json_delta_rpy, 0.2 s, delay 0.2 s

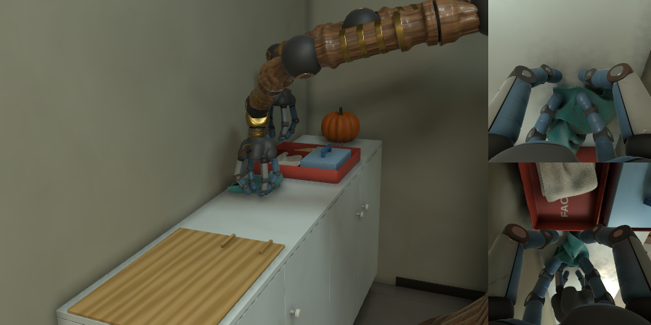R 789 -152 916, 0 9 -100, -71 70 6, 55, tips 0 -37 179, 37 0 179, 0 37 179, -37 0 179. L 775 56 782, 1 6 -100, 70 71 5, 45, tips 0 32 179, 31 0 179, 0 -32 179, -30 1 178. Base. Camera 56 1579 1391, 43 -85 -29, -90 -44 -4

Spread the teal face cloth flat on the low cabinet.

{"left": {"position": {"x": -1.3, "y": -1.7, "z": -0.3}, "grip": 0.16, "thumb": {"thumb_x": 0.0, "thumb_y": -2.6, "thumb_z": 0.0}, "index": {"index_x": -3.6, "index_y": 0.0, "index_z": -0.5}, "middle": {"middle_x": 0.1, "middle_y": 2.6, "middle_z": -0.1}, "ring": {"ring_x": 3.0, "ring_y": 0.1, "ring_z": -0.3}}}
